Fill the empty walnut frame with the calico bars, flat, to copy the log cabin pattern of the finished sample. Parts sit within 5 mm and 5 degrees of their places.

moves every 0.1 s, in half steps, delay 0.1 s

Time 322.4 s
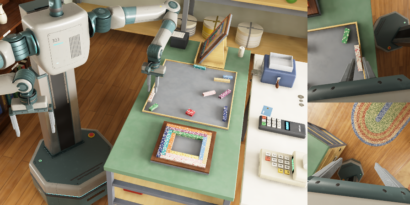C540 R391769517499600500402500478128e308718518 L512823664500600500403500526029e533734744

hold
hold
hold
L498498499
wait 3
L500514500
L500528500501502498500
L499536502
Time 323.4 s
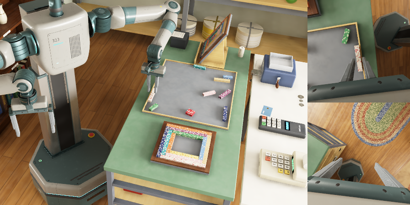C540 R391769517499600500402500478128e308718518 L512823664500600500403500526029e533735744

L499532502
L499520502500500500500
hold
L497502501
L497500501
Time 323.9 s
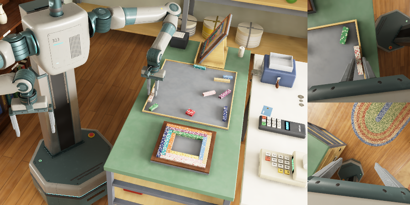C540 R391769517499600500402500478128e308718518 L512829664500600500404500527029e534737742

L497500501500500500471
hold
hold
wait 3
L499482502
L500464500
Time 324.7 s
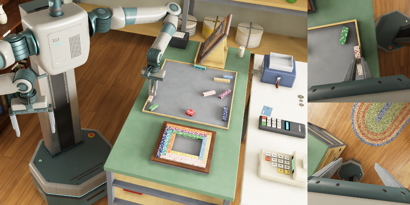C540 R391769517499600500402500478128e308718518 L512829664500600500404500527018e534737742

L510444494
L525432486
L553430466499500497500
L577434450500500496500
L599446429500500491500e526484444
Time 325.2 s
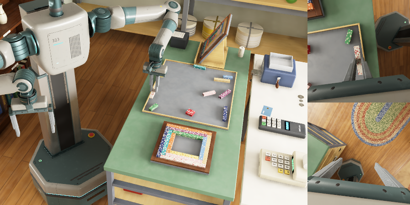C540 R391768518499600500402500478128e308718518 L515820662500600500404500527018e534734743

L610460417499500488500e531484426
L612474407500500487500
L607484400499500484500
L602490392499500484500
L595494384499500484500
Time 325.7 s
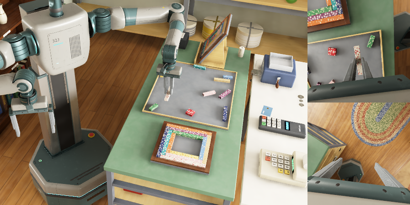C540 R391769517499600500402499478128e308718518 L537812646506600501404506527018e540731729

L585498377498500486500e525500376
L575498370498500486500
L564498364497500483500
L555498362497500483500
L540498359499500484500
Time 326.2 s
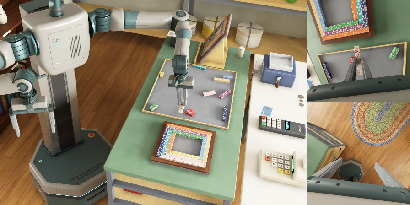C540 R391769517499600500402499478128e308718518 L555811621516599501405515526018e545731705

L530498356498500486500
L519498353498500486500
L511498351497500485500e475502350
L500498350497500485500
L491498354497500487500
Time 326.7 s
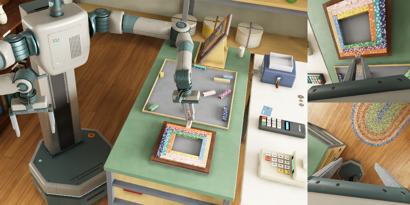C540 R391769517499600500402499478128e308718518 L562811592525597501406524526018e544733676

L485498367498500490500
L483500388499500493500
L486500426498500495500
hold
hold
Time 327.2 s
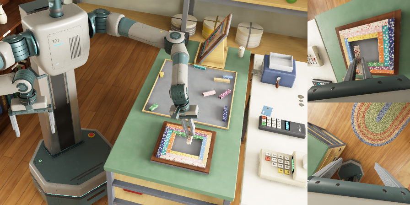C540 R391769517499600500402500478128e308718518 L560811566531595501408530526018e536733650

hold
hold
hold
hold
B501501500
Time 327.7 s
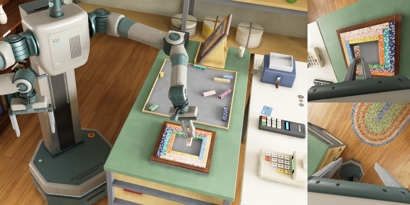C540 R391769517500600500402500478128e308718518 L560811564532595500408531526018e535733649

B507505500
B517513500
L504502502500500500500 B525519500
B524518500
B514510500
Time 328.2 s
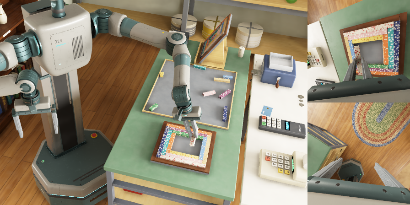C540 R397768516500600500402500479128e315718516 L566810563532595500409531526018e542734647

L494492504
hold
hold
hold
hold
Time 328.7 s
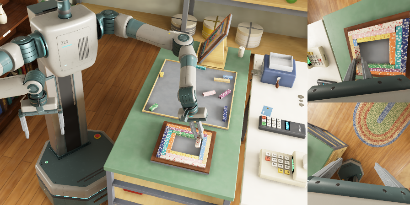C540 R401768515500600500402500479128e318718515 L569810562532595499409531526018e546733647

hold
hold
hold
hold
hold
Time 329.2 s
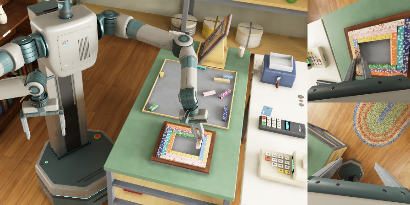C540 R402769515499600500402499478128e319718515 L571811561532595500408531526018e546733646

hold
hold
L503522504
L503544504
L502560505
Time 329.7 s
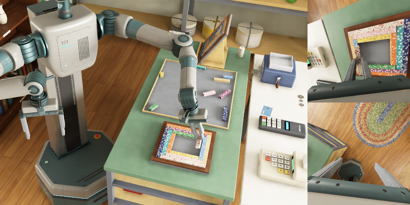C540 R402769515499600500402500479128e319718515 L571812561532595500408531526018e546734646

L501558503
L501538503
L501518503
hold
hold
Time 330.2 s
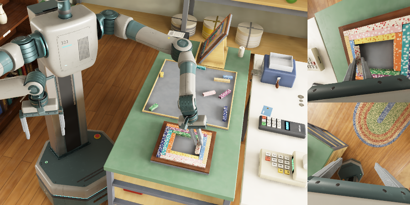C540 R402769515499600500402500479128e319718515 L571821561532595500408531526018e545739645

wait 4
L500498504
hold
hold
L499498502
L498500499
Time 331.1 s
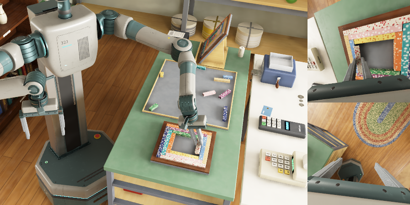C540 R402769515500600500402500479128e319718515 L571822562532595500408531526018e545739646

L498508499
L497516501
L496516498
L497510496
L498504495497500501500
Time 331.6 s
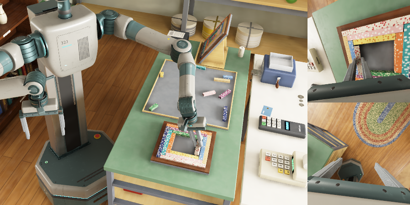C540 R402769515500600500402500479128e319718515 L571824561532595500408531526018e545740645

L498504499495500502500
L499508502490500502500
L500512504487500503500
L500514504489500504500
L500512504492500503500
